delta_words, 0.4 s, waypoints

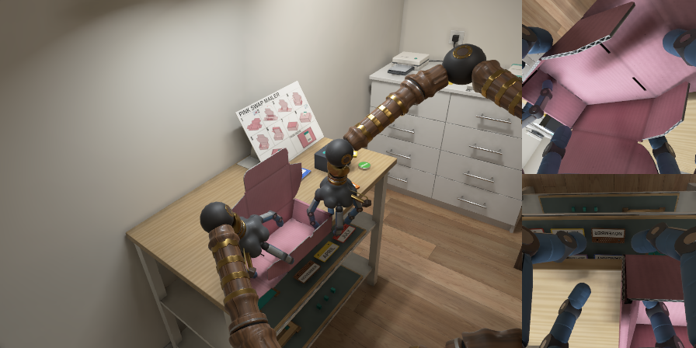R 167 849 988, -3 100 9, -100 -3 -3, 84, tips 0 -46 179, 46 0 179, 9 58 181, -46 0 179. L -62 815 844, 37 82 44, -52 57 -63, 151, tips 0 84 179, 87 -1 179, 0 -86 179, -87 -1 179. Base. Camera 1683, -5 54 84, 100 10 0

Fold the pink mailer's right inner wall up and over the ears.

R right 4 up 1 away 5 cw 1 close 16i500500499m486475493r500500500 L left 2 down 5 near 2 tipaway 0 open 20t500521497i499501501m500500500r504499501 B500500500
